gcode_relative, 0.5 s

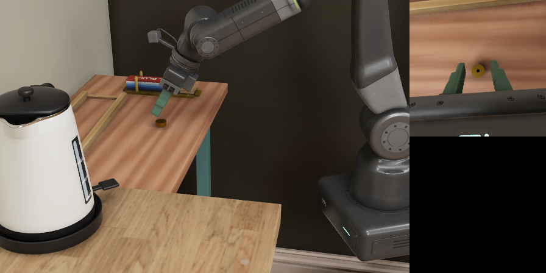R 550 -196 51, 44 -20 -88, -41 -91 0, 41. Camera 743 1129 620, -20 -88 -44, -97 23 -2

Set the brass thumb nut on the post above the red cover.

G91 G1 X1.0 Y1.2 Z-2.3
